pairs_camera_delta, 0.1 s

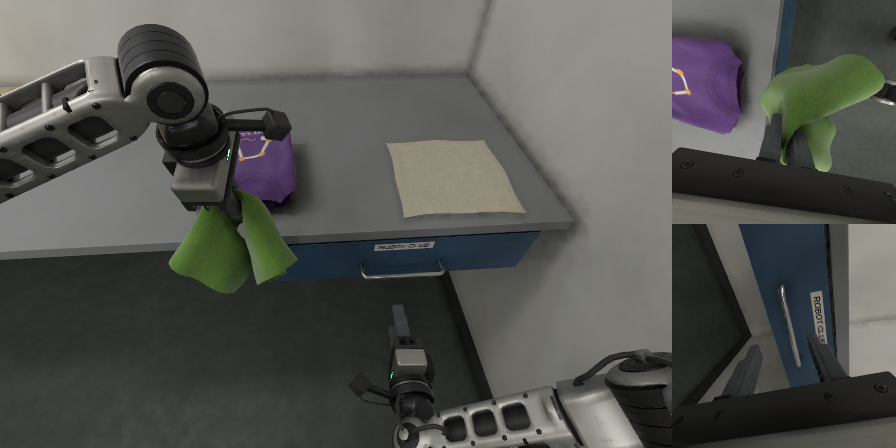R 117 191 628, -1 -58 81, 0 -81 -58, 55. L -146 -30 460, 0 46 89, 0 89 -46, 8. Base. Head 0 49. Camera 1302, 0 -66 -75

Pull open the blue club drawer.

R: position x=+0 y=+0 z=+0 rotation rx=+0.0 ry=-0.1 rz=+0.0 | L: position x=+1 y=-1 z=+0 rotation rx=+0.0 ry=-0.2 rz=-0.2 grip=-7 | base forward=+5 left=+0 turn_left=+2.8 | head pan=-0.1 tilt=-0.1
